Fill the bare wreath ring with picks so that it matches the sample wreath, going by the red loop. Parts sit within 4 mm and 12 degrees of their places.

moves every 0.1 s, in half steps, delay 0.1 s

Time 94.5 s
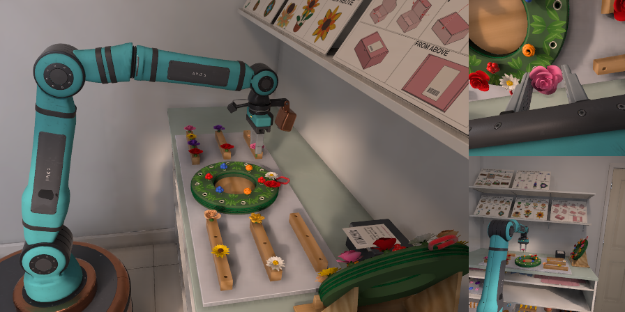C528 R525641528500600500475499597043

R506498363
R506498363
R505502367
R505516384
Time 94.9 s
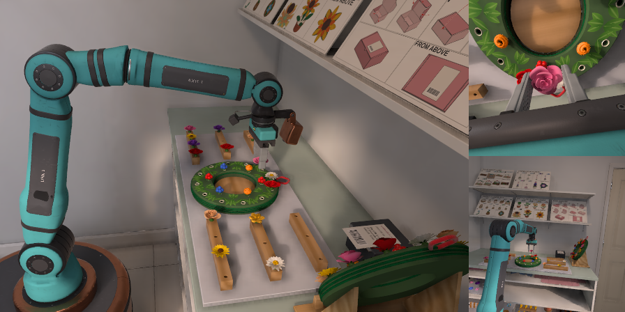C528 R526641504500600501475499597043

R503530408
R503538441
R500538467
R499526487
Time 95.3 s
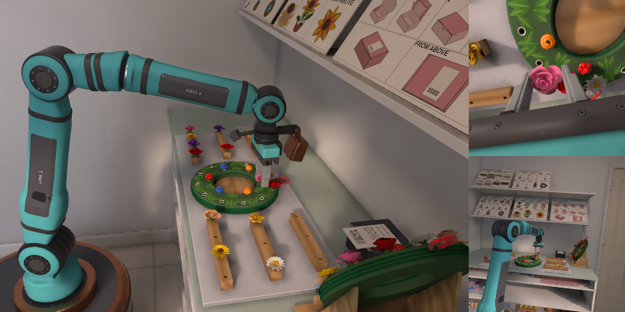C528 R527646487500600500475500597043

hold
hold
hold
R498498500
R496500499
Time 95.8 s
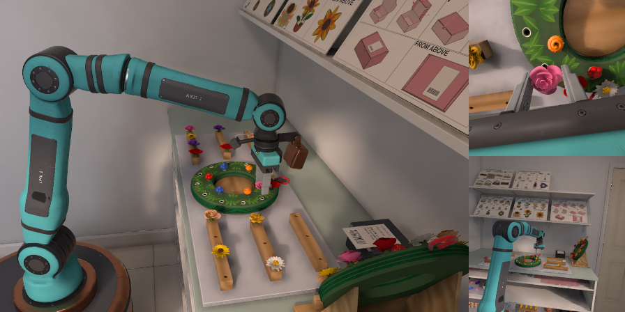C528 R527650485500600500475500597043

R494502499
R494506499
R496510499
R498512500
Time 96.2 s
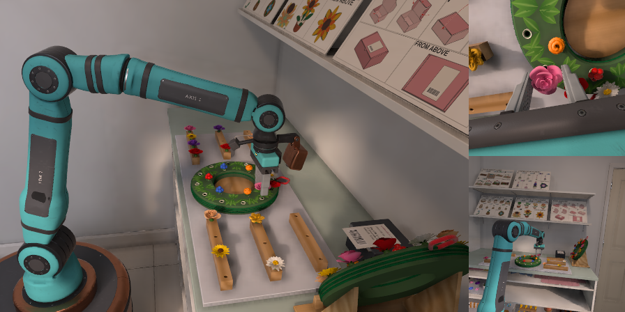C528 R527650485500600500475500597043

R498512500
R498512500
R498512500
R498512500
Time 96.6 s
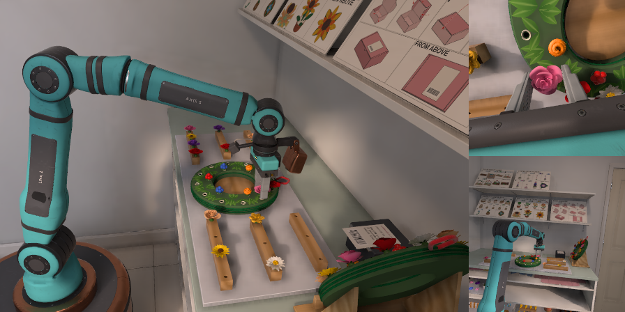C528 R527653485500600500475500597043

R498512501
R498512501
R498510501
R498506500
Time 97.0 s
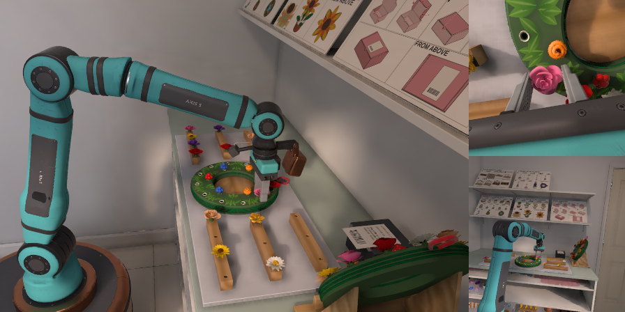C528 R527656485500600500475500597043

hold
hold
R498500500500500500510
R498500500500500500508
hold
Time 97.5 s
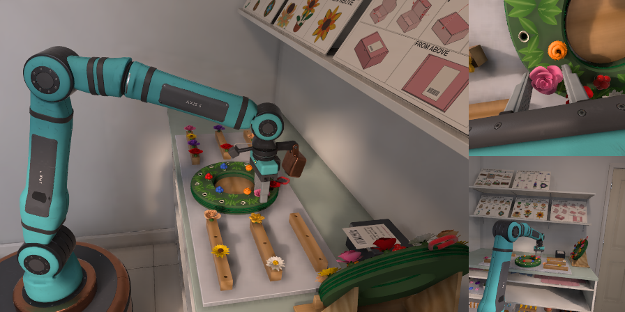C528 R527656485500600500475500597053

hold
R498488500
R500468500
R493452488500498500500
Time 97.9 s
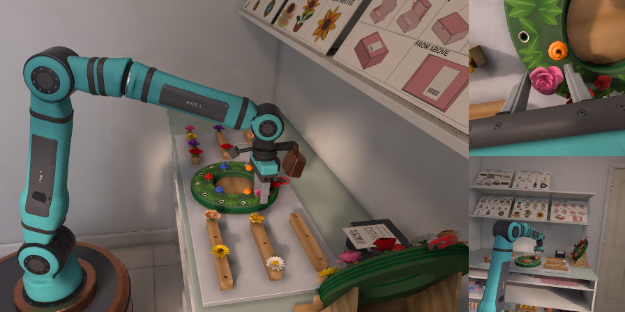C528 R527656485500600500475500597051

R482446464500494500500
R468454434501492498507
R455472405500492500500
R448486385500492500500
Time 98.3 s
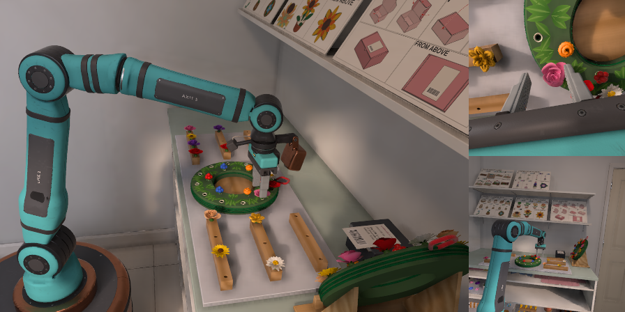C528 R524648479500600500472500596058

R445496377500492500500
R443496375498492499500
R442498376498492499500
R443498377498492499500
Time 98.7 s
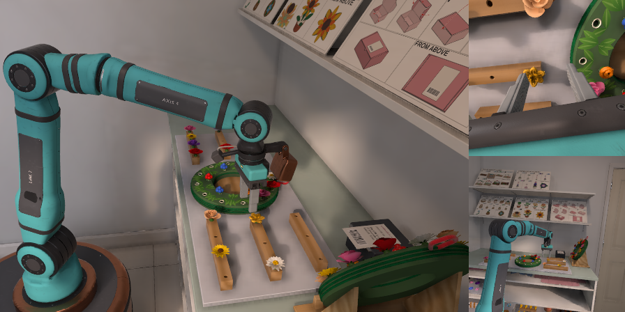C528 R515647458500600501468500595058

R444498378500492500500
R447498384499490502500
R452500396497490501500
R461500415497492501500
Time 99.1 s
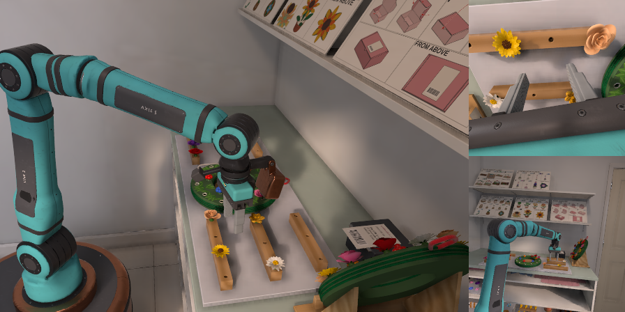C528 R505647437501600501463499593058

R470502437497494501500
R480502461
R489502480
hold
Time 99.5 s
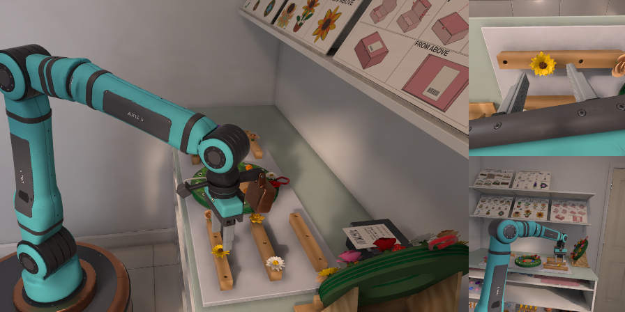C528 R500647424500600500459500591058

hold
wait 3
R498496504
hold
hold
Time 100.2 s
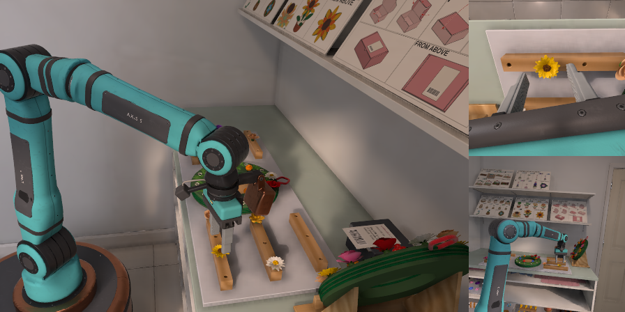C528 R499647423500600500459500591058

hold
R498512504
R499528502
R499538502
R499536502
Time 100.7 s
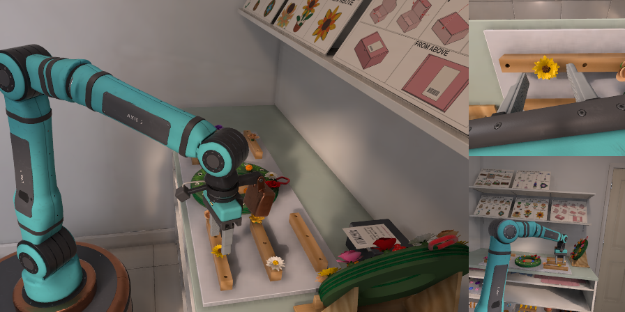C528 R499650423500600500459500591058

R499528502
R499516502
R497506501
R497502503501498498479
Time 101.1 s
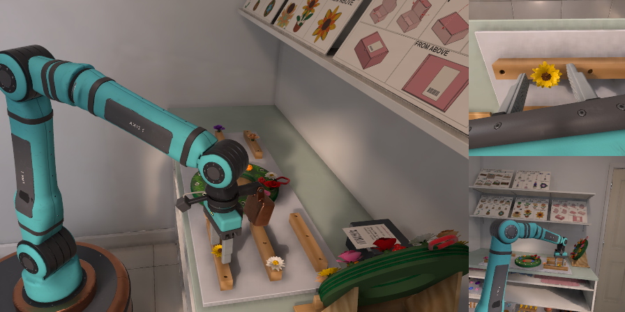C528 R500655423500600500459500591058

hold
R499500502
hold
hold
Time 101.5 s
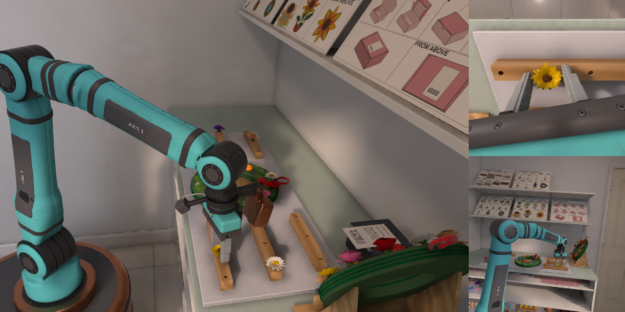C528 R499656423500600500458500591044

R497500501500500500492
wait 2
R497480501
R498458504
R501434512
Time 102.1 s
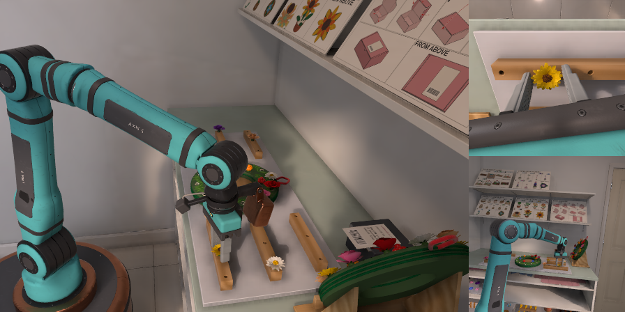C528 R499655423500600501458499591044

R505424527
R514434561
R523452594
R529474617
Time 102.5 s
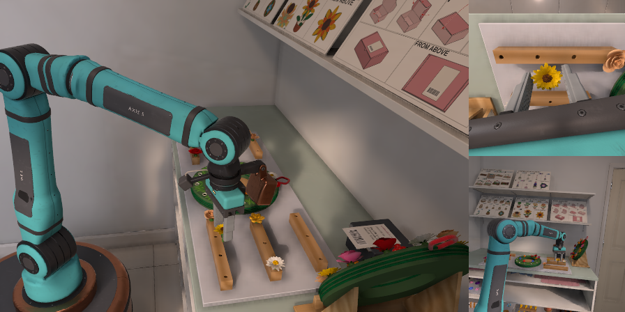C528 R501643429500600500458500591044

R532488625
R532494627
R532498627
R532500627
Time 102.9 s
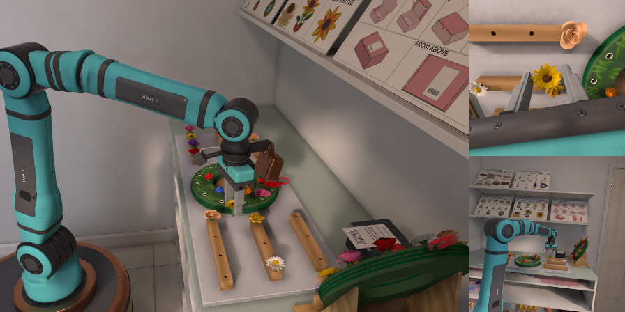C528 R507641451500600500458500591044

R532504625
R528516610
R521530587
R514538555
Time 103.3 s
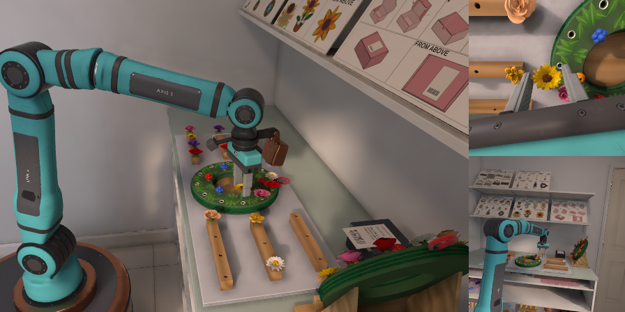C528 R513643472500600500458500591044

R506538529
R501526512
R498512504
hold
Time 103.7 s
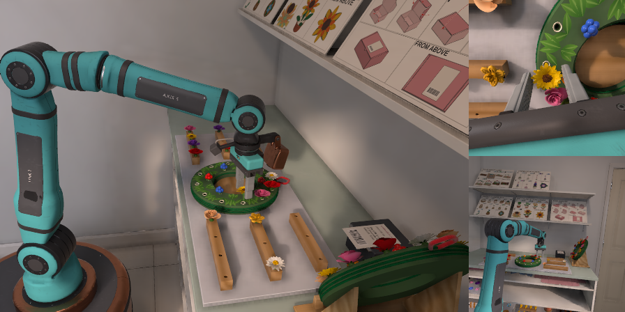C528 R514649478500600500458500591044

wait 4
R498498499
hold
hold
R498500499
R497502501
R496506500
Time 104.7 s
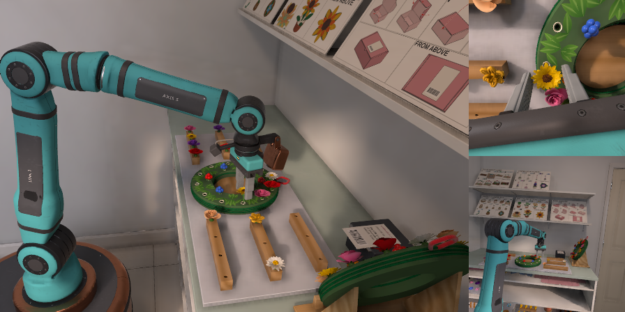C528 R514649477500600500458500591044

R496508500
R497510501
R497512501
R498512499
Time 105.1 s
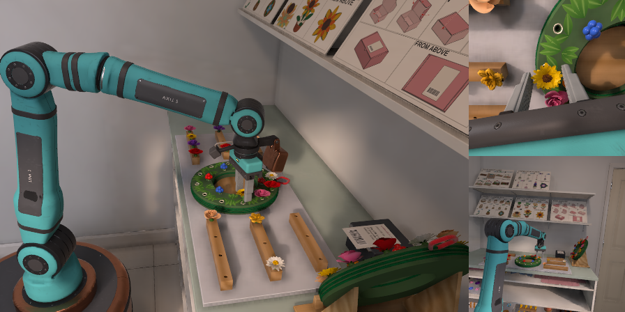C528 R514651478500600500458500591044

R498514499
R498512499
R500512500
R500510500
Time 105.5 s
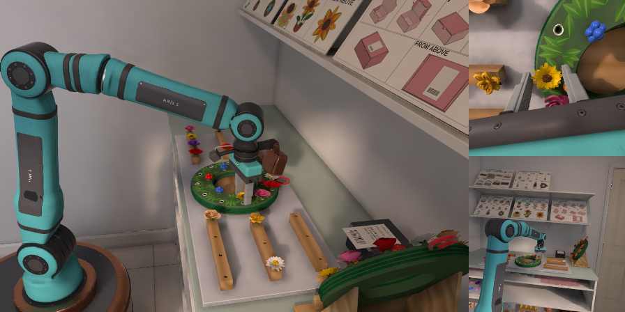C528 R514654477500600500458500591044

R498510499
R498508499
hold
R497502501
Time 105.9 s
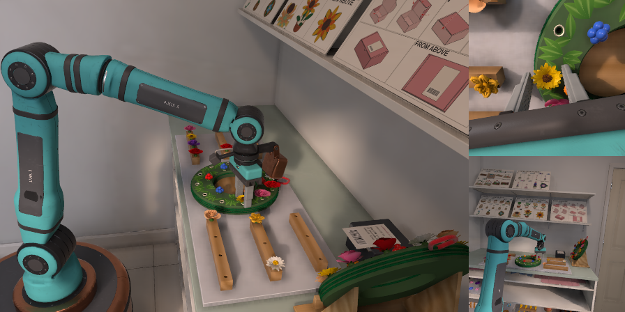C528 R514656477500600500458500591044

hold
hold
R498498499
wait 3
R497498501500500500510
R497498501500500500508
hold
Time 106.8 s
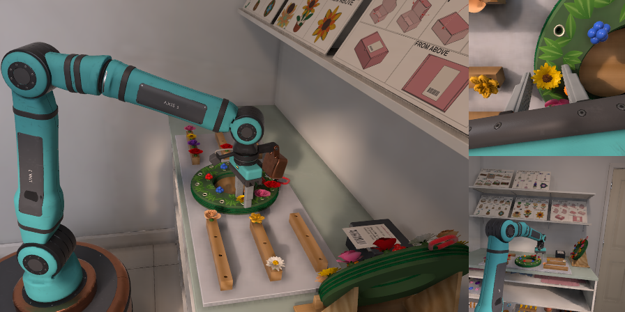C528 R514656477500600501458499591044

hold
R500494500
R500486500
R498476499498506499500
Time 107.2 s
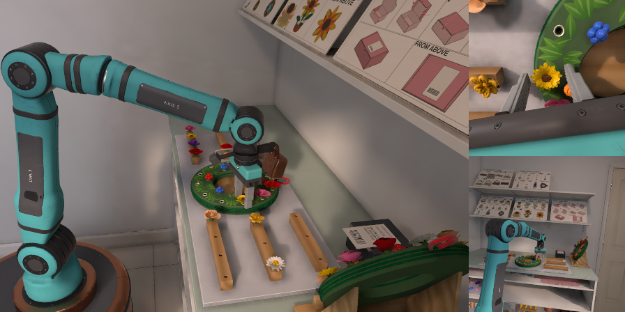C528 R514656477500600501458499591052

R496464500498520499500
R492458494498534499514
R480460481500544500500
R465468467500546500500
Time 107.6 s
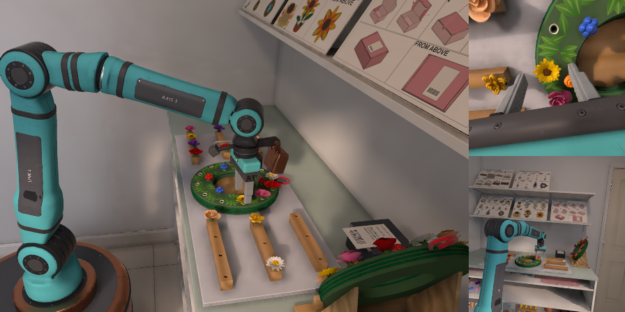C528 R513650477500600500471500596067

R456480457500546500500
R450488454500546500500
R451494452500546500500
R450496452500546500500
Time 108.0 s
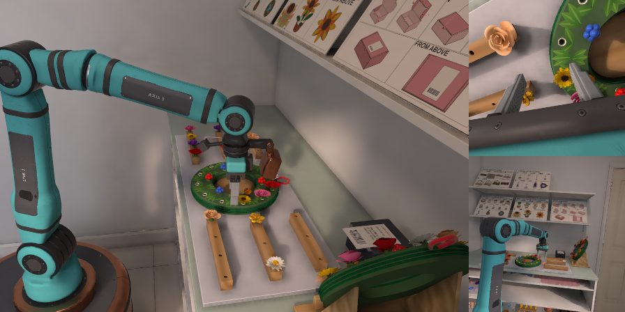C528 R506647469500600500499500600066

R451498453500548500500
R453498455498548500500
R456500459498546500500
R462500466498544501500
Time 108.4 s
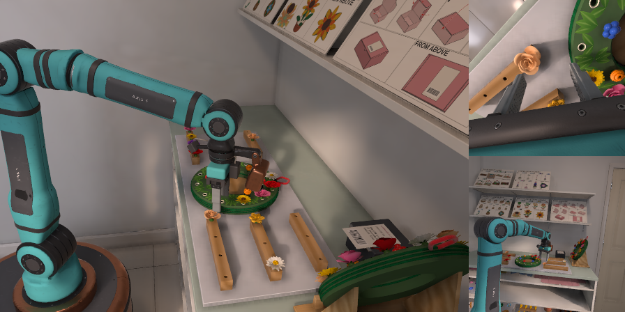C528 R497647461500600500529500596066

R472502474500538500500
R480500482500530500500
R488500490
hold
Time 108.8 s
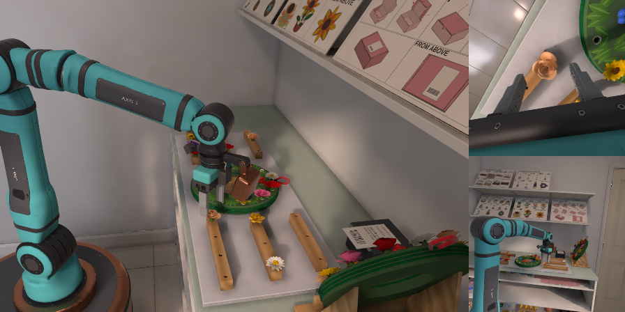C528 R493647456500600500549500587066

hold
R495512503500500500488
R491528505
R491538505
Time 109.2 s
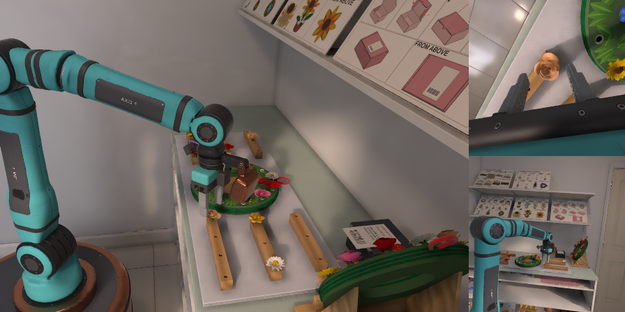C528 R492649456500600500551500586054

R495538503
R498528501
R497516499
R497506499
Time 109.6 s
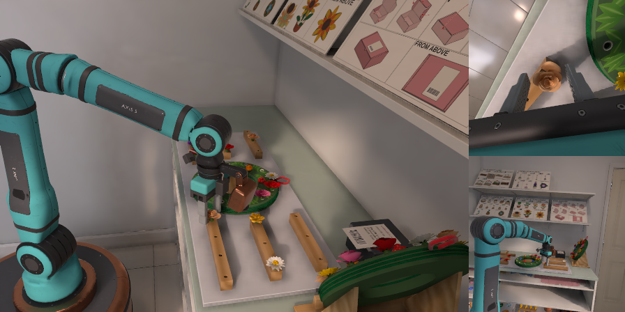C528 R492655456500600500551500586054

R498502501500500500480
R498500501
R498500501
R498500501
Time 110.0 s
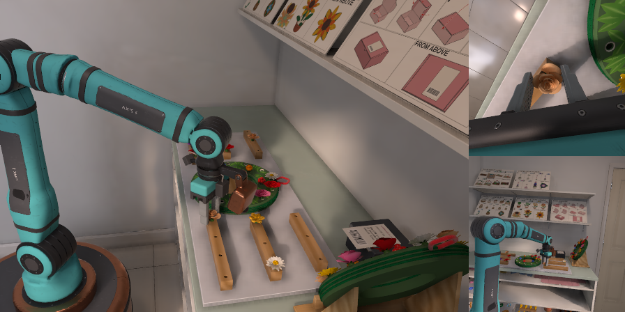C528 R492656456500600500551500586041

hold
R498500501500500500492
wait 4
R498480501
R499458503
R501432513
R506424529
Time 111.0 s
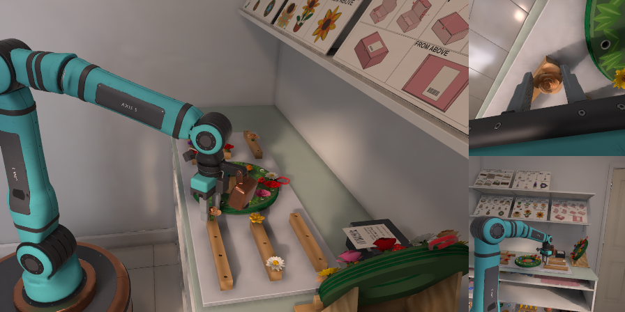C528 R492652457500600500551500586041

R515436565
R525460594
R526496603
R522520589
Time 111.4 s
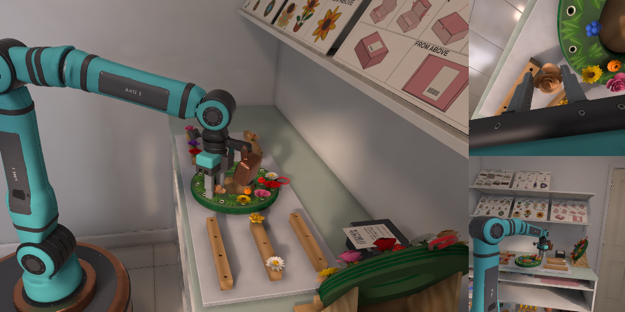C528 R495642468500600499550500586041

R514538559
R508540533
R503528512
hold
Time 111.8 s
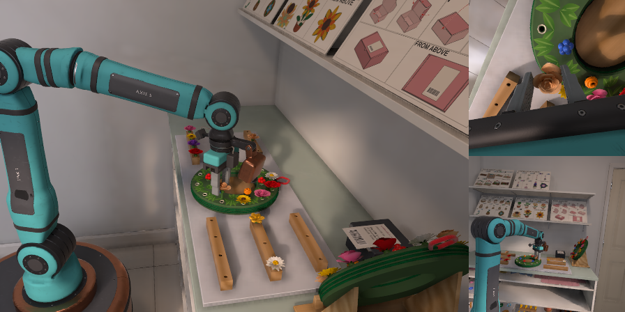C528 R498648478500600500551500586041

hold
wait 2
R497502499
R496506500
R496508500
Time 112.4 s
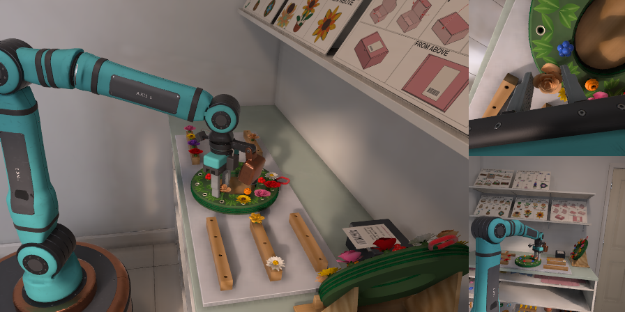C528 R498649478500600500551500586041

R498510501
R498510501
R498512501
R497512499
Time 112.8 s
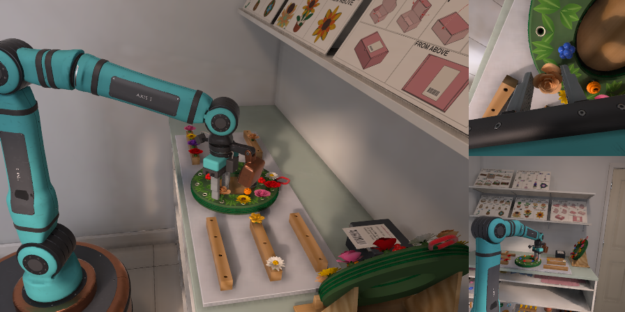C528 R498651479500600500551500586041

R497512499
R497512499
R498512501
R498512501
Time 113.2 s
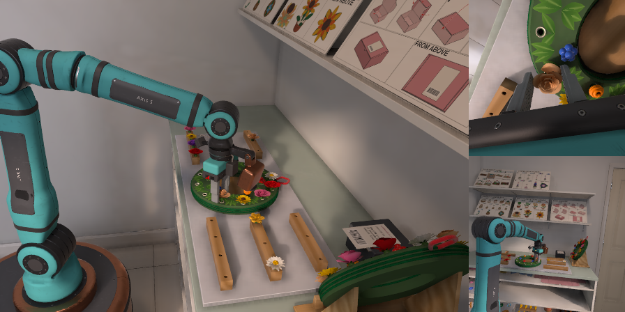C528 R497654478500600500551500586041

R498510501
hold
hold
R497500499500500500510
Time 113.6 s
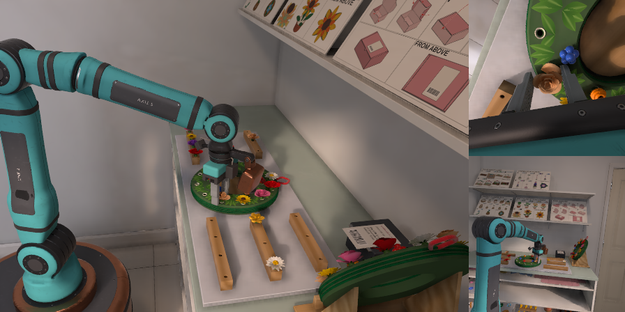C528 R497656479500600500551500586041

R497500499500500500508
hold
hold
hold
R500484500
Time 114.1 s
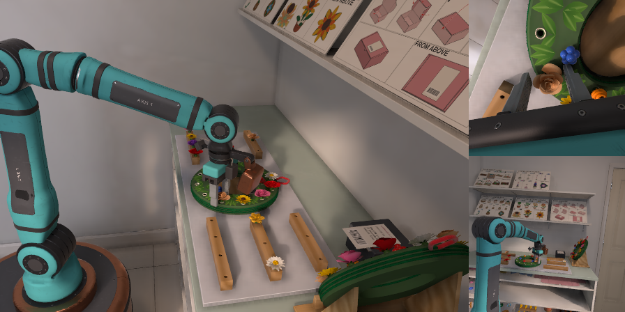C528 R497656478500600500551500586049

R499466503
R494452517
R486448539500500500517
R473460569
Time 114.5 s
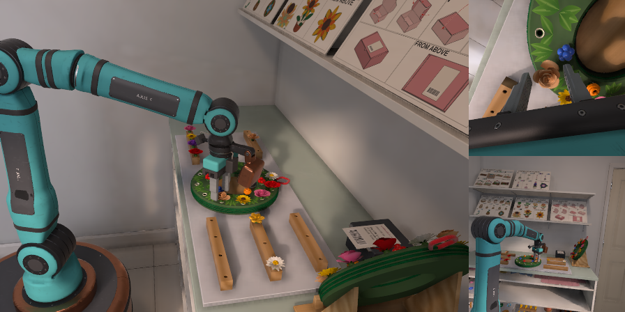C528 R497651480500600500551500586049

R465476595
R461488611
R458496618
R456498619
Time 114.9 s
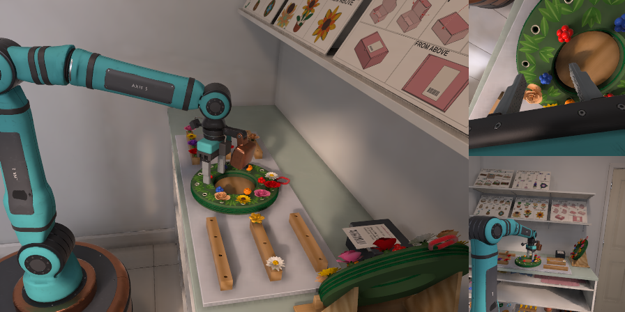C528 R491647496500600500551500586066

R458498618
R458498618
R458498618
R458498618
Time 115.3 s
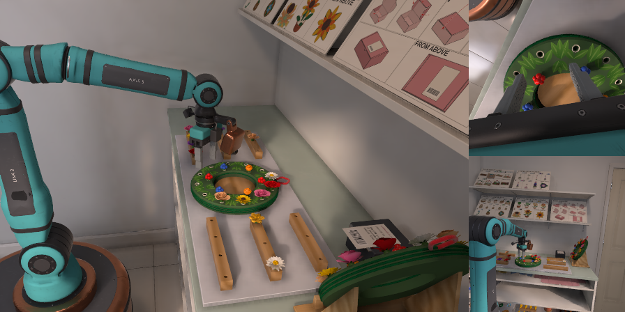C528 R484647517500600499551500586066

R457498616
R460500607
R466500592
R473502573
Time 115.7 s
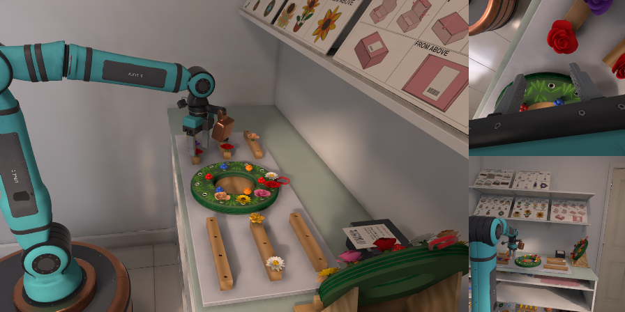C528 R477647537500600499551500586066

R479502556
R487502533
hold
hold
